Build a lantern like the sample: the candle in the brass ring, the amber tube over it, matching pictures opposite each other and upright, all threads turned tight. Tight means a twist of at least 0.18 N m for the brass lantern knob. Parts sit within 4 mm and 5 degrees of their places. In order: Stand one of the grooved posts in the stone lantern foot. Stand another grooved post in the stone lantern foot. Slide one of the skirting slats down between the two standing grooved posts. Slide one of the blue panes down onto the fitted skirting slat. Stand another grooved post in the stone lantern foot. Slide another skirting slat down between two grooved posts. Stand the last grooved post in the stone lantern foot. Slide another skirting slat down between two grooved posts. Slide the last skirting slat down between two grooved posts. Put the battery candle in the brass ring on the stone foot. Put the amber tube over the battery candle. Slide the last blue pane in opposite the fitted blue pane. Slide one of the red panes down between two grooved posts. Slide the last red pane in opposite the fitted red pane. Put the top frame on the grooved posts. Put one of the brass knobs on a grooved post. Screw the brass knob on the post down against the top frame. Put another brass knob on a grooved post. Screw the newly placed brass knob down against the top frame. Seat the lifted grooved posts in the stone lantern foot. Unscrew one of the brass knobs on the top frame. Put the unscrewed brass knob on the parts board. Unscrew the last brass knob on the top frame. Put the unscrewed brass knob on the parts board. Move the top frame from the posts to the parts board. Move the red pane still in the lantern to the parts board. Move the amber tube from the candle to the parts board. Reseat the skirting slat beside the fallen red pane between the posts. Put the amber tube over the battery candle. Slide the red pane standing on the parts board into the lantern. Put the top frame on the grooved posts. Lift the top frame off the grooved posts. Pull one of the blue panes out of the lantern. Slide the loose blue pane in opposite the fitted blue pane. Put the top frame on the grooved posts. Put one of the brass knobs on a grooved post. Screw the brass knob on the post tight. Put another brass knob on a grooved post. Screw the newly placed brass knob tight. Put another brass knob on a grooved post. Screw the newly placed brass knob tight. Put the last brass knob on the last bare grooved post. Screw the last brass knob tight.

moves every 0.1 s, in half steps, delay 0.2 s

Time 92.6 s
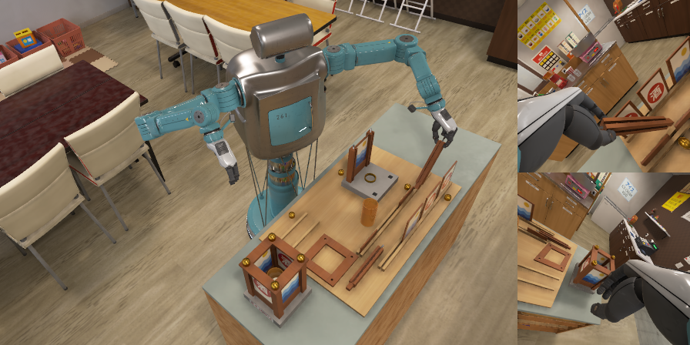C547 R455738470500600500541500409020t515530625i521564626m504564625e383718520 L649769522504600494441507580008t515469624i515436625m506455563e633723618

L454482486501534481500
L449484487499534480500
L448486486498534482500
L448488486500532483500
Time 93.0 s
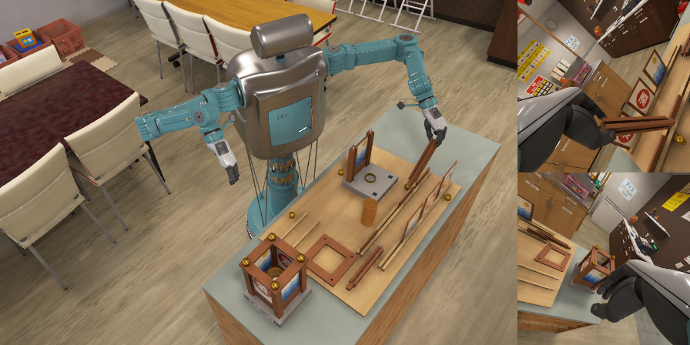C547 R455738470500600500541500409020t515530625i521564626m504564625e383718520 L640764519516598492464513592008t515469624i516437625m506455563e632722618

L446490485500532483500
L446492485500534483500
L443494486500534483500
L441496486498534482500
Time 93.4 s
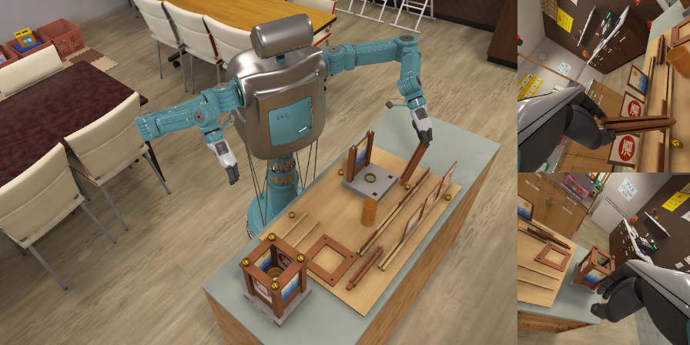C547 R455738470500600500541500409020t515530625i521564626m504564625e383718520 L629762516527595486489517598008t515469624i516437625m506455563e633722617

L440496483498534482500
L442496484500532483500
L441496486501532481500e502492477
L441496486499534480500
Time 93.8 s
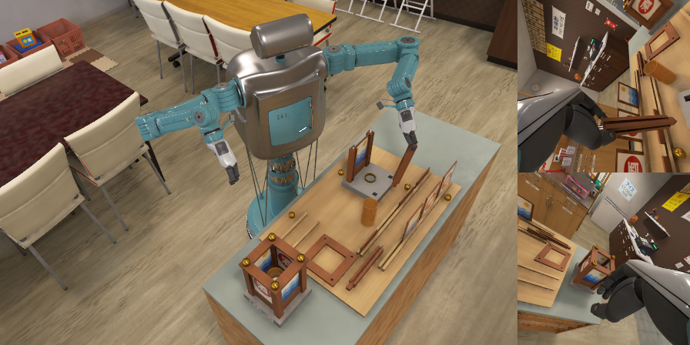C547 R455738470500600500541500409020t515530625i521564626m504564625e383718520 L617760512535591478516517597008t515469624i516437625m506455563e633722614

L439496485498534482500
L441498486500532483500
L442496484501534481500
L442498484501534481500
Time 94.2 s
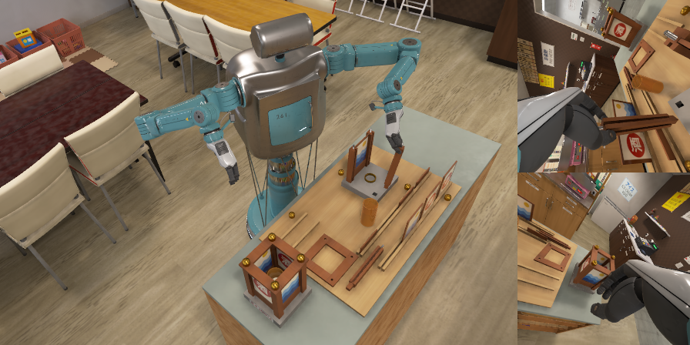C547 R455738470500600500541500409020t515530625i521564626m504564625e383718520 L604759509541586469541513590008t515469624i516437625m506455563e633721608

L444504484500532483500
L448514486498530484500
L462530492498522488500
L478540496500512494500
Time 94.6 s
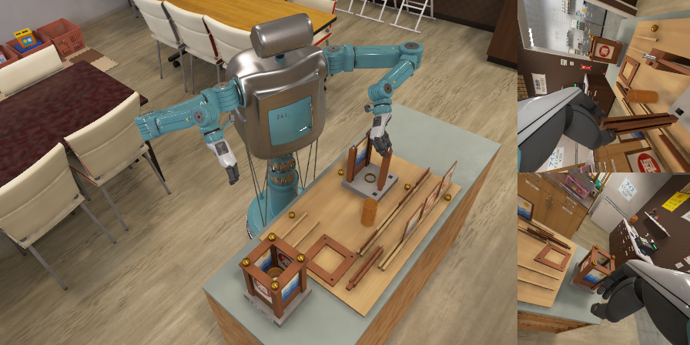C547 R455738470500600500541500409020t515530625i521564626m504564625e383718520 L592760505544580459563506577008t515469624i516437625m506455563e633721600

L492528499
L498510499500502500500
Le500492500
hold
